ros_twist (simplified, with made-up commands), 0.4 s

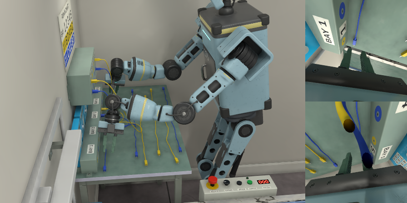R 577 -285 79, 16 -44 -89, 99 6 15, 26. L 589 325 81, 16 47 -87, -99 4 -16, 26. Base. Camera 489 1644 982, -6 -89 -46, -100 8 -2

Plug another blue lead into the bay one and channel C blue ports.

right_twist: {linear: {x: 0.052, y: -0.036, z: -0.030}, angular: {x: -0.02, y: 0.09, z: -0.20}}
right_gripper: {position: 0.026}
left_twist: {linear: {x: 0.018, y: 0.030, z: -0.034}, angular: {x: -0.04, y: 0.11, z: 0.18}}
left_gripper: {position: 0.026}
cmd_vel: {linear: {x: 0.000, y: 0.000}, angular: {z: 0.000}}
